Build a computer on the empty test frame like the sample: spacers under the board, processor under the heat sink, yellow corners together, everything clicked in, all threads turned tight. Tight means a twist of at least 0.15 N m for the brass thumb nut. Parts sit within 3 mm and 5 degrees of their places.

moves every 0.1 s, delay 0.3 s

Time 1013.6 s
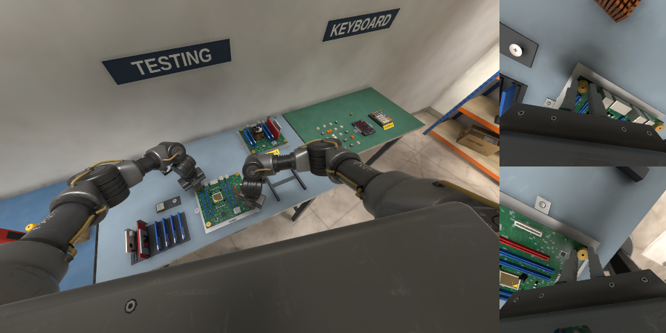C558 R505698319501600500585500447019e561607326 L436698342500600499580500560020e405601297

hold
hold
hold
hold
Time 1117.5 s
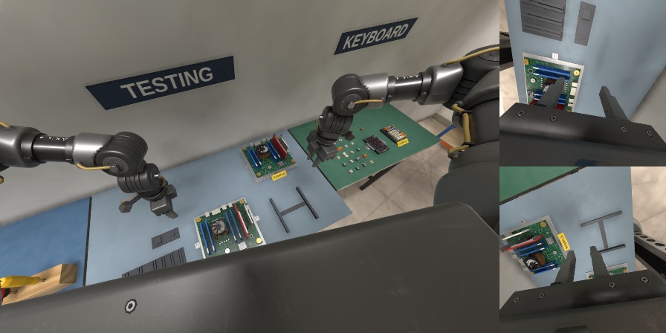C558 R565642345500600500532500405028e618547329 L431651302500600500459500591066e377556296

hold
hold
hold
hold
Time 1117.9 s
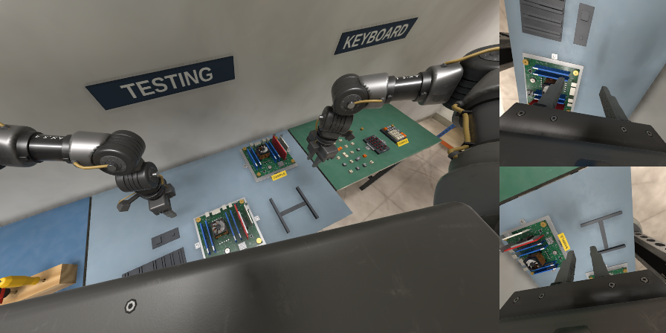C558 R565642345500600500532500405028e618547328 L431651302500600500459500591066e377556296

hold
hold
hold
hold
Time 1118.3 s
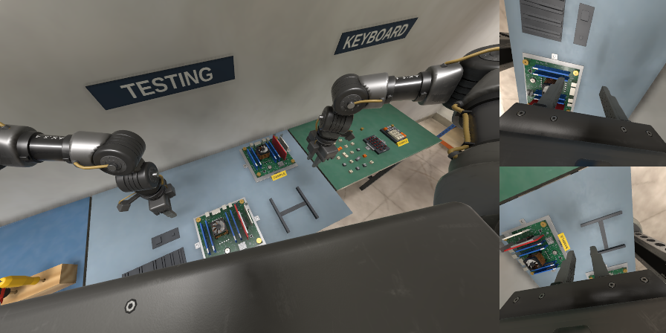C558 R565642345500600500532500405028e618547329 L431651302500600500459500591066e377556296

hold
hold
hold
hold
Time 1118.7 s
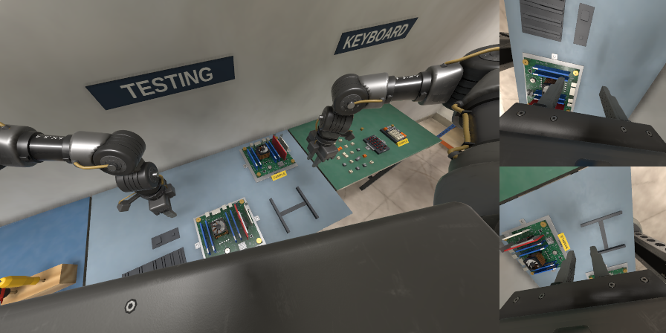C558 R565642345500600500532500405028e618547328 L431651302500600500459500591066e377556296

done
